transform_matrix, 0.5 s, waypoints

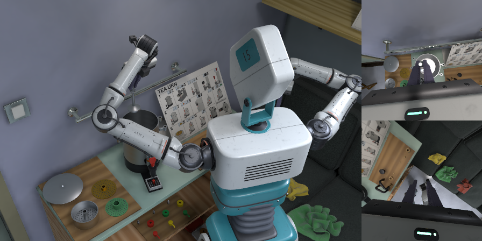R 370 -241 288, 0 0 -100, -61 -79 0, 32. L 476 360 456, 39 20 -90, 45 -89 -1, 11. Base. Camera -824 520 1384, 73 -21 -65, -26 -97 1
right matrix: 0.793 -0.609 0.000 0.370 -0.609 -0.793 0.001 -0.241 0.000 -0.001 -1.000 0.288; gripper: 0.032
left matrix: 0.807 0.446 0.387 0.476 0.399 -0.895 0.200 0.360 0.436 -0.007 -0.900 0.456; gripper: 0.011
base: 0.000 0.000 0.000

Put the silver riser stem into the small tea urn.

right matrix: 0.793 -0.609 0.000 0.370 -0.609 -0.793 0.001 -0.241 -0.001 -0.001 -1.000 0.289
left matrix: 0.805 0.446 0.392 0.484 0.400 -0.895 0.195 0.340 0.438 0.000 -0.899 0.259; gripper: 0.000
